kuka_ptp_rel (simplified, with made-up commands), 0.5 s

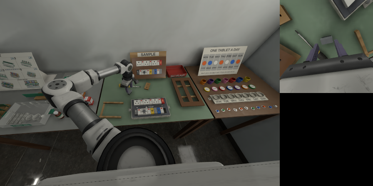R joints -54 95 103 101 88 76 74, 746 44 63, 0 0 -100, -86 51 1, 52. Torso joints 668. Base. Head -4 53. Camera 244 -6 652, 61 -5 -79, -8 -100 0

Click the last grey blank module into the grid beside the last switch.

PTP_REL {A1 0.17, A2 -3.10, A3 2.00, A4 -0.80, A5 3.33, A6 -1.43, A7 -0.12}
